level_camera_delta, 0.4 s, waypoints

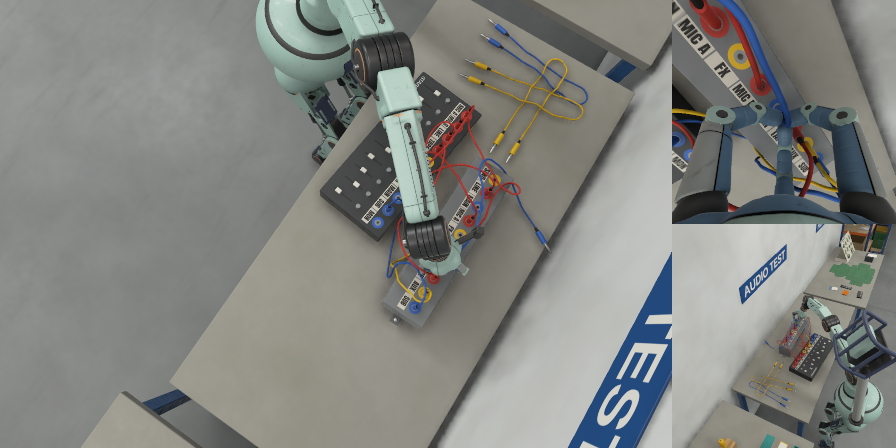R 257 1149 153, 34 94 -5, -11 -1 -99, 5, tips 0 -10 132, 7 5 132, -10 7 133. Base. Camera 2143, 0 98 21, 100 0 0

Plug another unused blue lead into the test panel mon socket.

R502521498500500500509t500519485i476485473m527484471 B500500500
